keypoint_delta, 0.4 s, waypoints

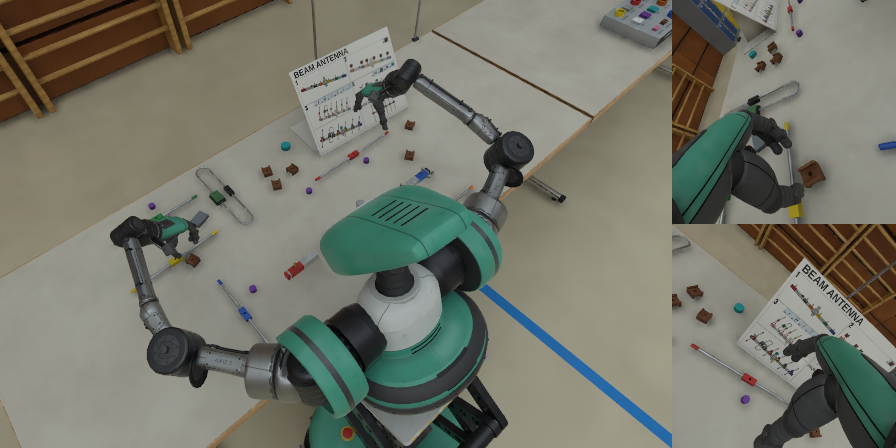R 90 919 1064, 0 100 -1, -67 0 75, 96, tips 15 -12 123, 23 106 124, 6 106 125, -10 40 66, -21 39 60. L -442 1072 704, 0 100 0, -50 1 -87, 45, tips 15 -17 125, 24 -76 126, 6 -76 125, -10 -40 66, -22 -39 59. Base. Camera 1157, -1 81 59, 100 2 0

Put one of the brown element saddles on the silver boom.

R500500500500500500500500500t500500500i499500500m499500500r500499500l500500500 L500548500501499505497499497t500498500i500502500m500501500r500500500l500500500 B500500500
